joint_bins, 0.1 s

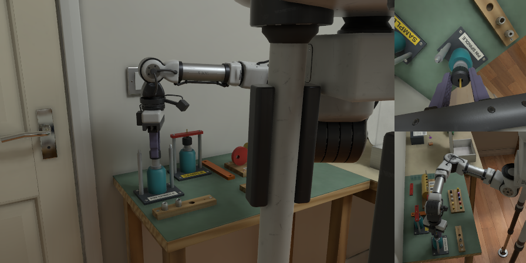R joints 14 99 -82 108 -79 95 -165, 599 306 127, 0 0 -100, -98 19 0, 31. Torso joints 613. Base. Camera -325 350 420, 95 -17 -25, -18 -98 -1

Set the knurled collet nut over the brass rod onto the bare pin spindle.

128 127 127 128 127 127 128 0 128 128 128 128
